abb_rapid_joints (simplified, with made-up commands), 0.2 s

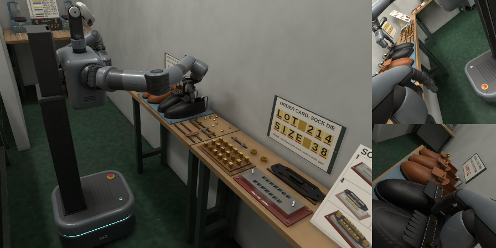R joints 74 74 -68 103 121 -58 -50, 571 -158 871, 7 2 -100, 7 100 2, 57, tips 17 -4 123, 28 96 125, 6 43 75, -13 40 66. L joints -44 55 62 129 120 -103 -67, 250 441 876, 2 0 -100, -21 98 0, 45, tips 17 -4 124, 27 -88 125, 6 -44 75, -13 -40 66. Torso joints 508. Base. Camera -140 -1425 1485, 42 77 -48, 88 -47 3
T_ROB_R: MoveAbsJ [74.1,74.3,-67.7,103.4,121.4,-58.3,-49.6], v10, fine, tool0;
T_ROB_R: g_MoveTo 57.3;
T_ROB_R: Set_thumb [16.5,-4.0,123.4];
T_ROB_R: Set_index [28.1,96.1,124.9];
T_ROB_R: Set_middle [5.6,43.4,74.5];
T_ROB_R: Set_ring [-13.1,40.2,66.2];
T_ROB_L: MoveAbsJ [-44.1,55.0,61.8,129.1,120.3,-103.5,-67.0], v10, fine, tool0;
T_ROB_L: g_MoveTo 44.9;
T_ROB_L: Set_thumb [16.9,-4.3,123.7];
T_ROB_L: Set_index [27.3,-87.8,125.0];
T_ROB_L: Set_middle [5.6,-43.6,74.6];
T_ROB_L: Set_ring [-13.1,-40.0,66.5];
Set_torso [508.0];
Set_base [0.0,0.0,0.0];

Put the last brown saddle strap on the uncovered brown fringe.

T_ROB_R: MoveAbsJ [75.0,75.2,-66.5,103.8,122.2,-59.8,-48.9], v80, fine, tool0;
T_ROB_R: Set_thumb [16.7,-4.4,123.4];
T_ROB_R: Set_index [28.5,96.3,124.9];
T_ROB_R: Set_middle [5.6,43.4,74.7];
T_ROB_R: Set_ring [-13.1,40.2,66.8];
T_ROB_L: MoveAbsJ [-44.1,55.0,61.8,129.2,120.3,-103.5,-67.1], v10, fine, tool0;
T_ROB_L: g_MoveTo 44.7;
T_ROB_L: Set_thumb [17.1,-4.4,123.7];
T_ROB_L: Set_index [27.1,-87.6,125.0];
T_ROB_L: Set_middle [5.6,-43.9,74.4];
T_ROB_L: Set_ring [-13.1,-39.9,66.7];
